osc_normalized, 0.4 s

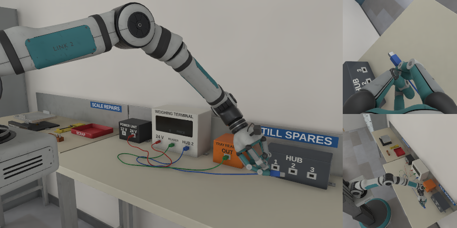R 616 -473 98, -17 -64 -75, 19 72 -66, 18, tips 0 31 93, -8 1 129, 7 3 143, -10 7 146, 18 7 110. Base. Camera -174 -550 438, 87 45 -21, 46 -89 0

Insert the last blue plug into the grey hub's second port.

[0.000, 0.000, 0.000, 0.000, 0.000, 0.000, 0.97, 0.000, 0.000, 0.000, 0.000, 0.000, 0.000, 0.000, 0.000, 0.000, 0.000, 0.000, 0.000, 0.000, 0.000, 0.000, -0.027, -0.223, 0.000]
